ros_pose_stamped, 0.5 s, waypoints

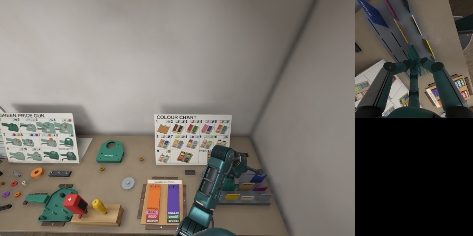R 71 -495 143, -15 -5 -99, 42 90 -10, 0, tips 0 -7 151, 8 5 153, -6 3 151. Base. Head -55 43. Camera 78 -68 841, 42 -60 -68, -82 -58 0
pose: {position: {x: 0.0710, y: -0.4949, z: 0.1434}, orientation: {x: -0.216, y: -0.973, z: 0.039, w: 0.066}}
gripper: {position: 0.0000}
thumb: {thumb_x: 0.0000, thumb_y: -0.0068, thumb_z: 0.1514}
index: {index_x: 0.0082, index_y: 0.0047, index_z: 0.1528}
middle: {middle_x: -0.0060, middle_y: 0.0035, middle_z: 0.1508}
base: {forward: 0.0000, left: 0.0000, turn_left: 0.000}
head: {pan: -0.955, tilt: 0.750}

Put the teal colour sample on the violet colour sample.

pose: {position: {x: 0.0967, y: -0.4672, z: 0.2142}, orientation: {x: -0.335, y: -0.933, z: -0.104, w: -0.083}}
gripper: {position: 0.0469}
thumb: {thumb_x: 0.0000, thumb_y: 0.0227, thumb_z: 0.1284}
index: {index_x: -0.0321, index_y: -0.0185, index_z: 0.1126}
middle: {middle_x: 0.0300, middle_y: -0.0175, middle_z: 0.1148}
base: {forward: 0.0001, left: 0.0000, turn_left: 0.000}
head: {pan: -0.953, tilt: 0.750}
